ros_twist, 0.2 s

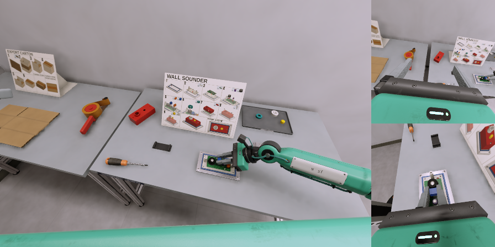R 451 -172 64, 21 74 -64, 96 -27 0, 19. L 442 456 474, 83 -25 -50, -30 -95 -2, 110. Base. Head -2 49. Camera 132 -3 684, 66 -3 -75, -4 -100 0

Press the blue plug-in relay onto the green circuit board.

right_twist: {linear: {x: 0.000, y: -0.002, z: 0.001}, angular: {x: 0.00, y: 0.00, z: 0.00}}
right_gripper: {position: 0.000}
left_twist: {linear: {x: 0.000, y: 0.000, z: 0.000}, angular: {x: 0.00, y: 0.00, z: 0.00}}
left_gripper: {position: 0.110}
cmd_vel: {linear: {x: 0.000, y: 0.000}, angular: {z: 0.00}}
head: {pan: 0.00, tilt: 0.00}
